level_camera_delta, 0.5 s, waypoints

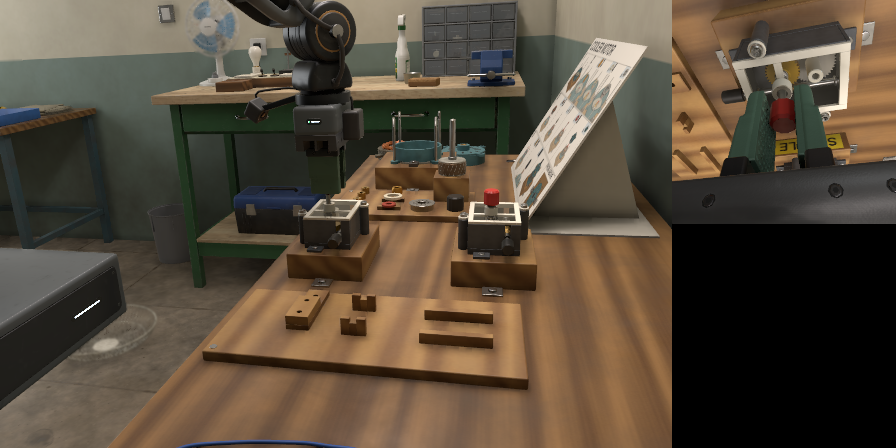R -20 191 765, 1 100 0, 24 0 97, 18. Base. Camera 308, -2 31 95, 100 5 0

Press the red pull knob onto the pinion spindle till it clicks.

R500510500500500500482 B500500500
